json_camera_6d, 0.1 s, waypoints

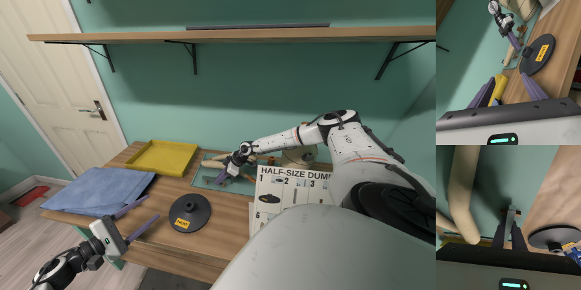R -2 184 752, -51 66 55, -20 53 -82, 16. L -259 241 559, 55 -33 77, 43 90 7, 75. Base. Head -47 33. Camera 593, 0 -84 -55
{"right": {"position": [-0.002, 0.184, 0.752], "rotation": [0.836, 0.531, 0.138, -0.203, 0.534, -0.821], "gripper": 0.016}, "left": {"position": [-0.259, 0.241, 0.559], "rotation": [0.714, -0.296, -0.635, 0.434, 0.898, 0.070], "gripper": 0.075}, "base": [0.000, 0.000, 0.000], "head": [-0.819, 0.581]}

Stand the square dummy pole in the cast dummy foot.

{"right": {"position": [0.008, 0.159, 0.736], "rotation": [0.835, 0.531, 0.141, -0.205, 0.539, -0.817], "gripper": 0.000}, "left": {"position": [-0.259, 0.241, 0.558], "rotation": [0.717, -0.295, -0.632, 0.430, 0.900, 0.068], "gripper": 0.075}, "base": [0.000, 0.000, -0.001], "head": [-0.811, 0.583]}
